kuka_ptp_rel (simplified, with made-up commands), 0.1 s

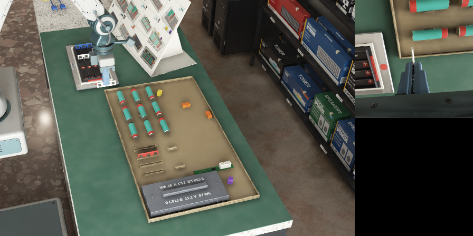R joints -9 24 2 126 -2 30 13, 450 73 72, 1 0 -100, -1 -100 0, 2. Torso joints 548. Base. Camera 219 -1300 1105, 25 71 -65, 95 -30 4

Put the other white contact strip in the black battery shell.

PTP_REL {A1 -3.31, A2 0.32, A3 0.07, A4 -0.60, A5 -0.15, A6 0.27, A7 3.49}
GRIP(0.0)
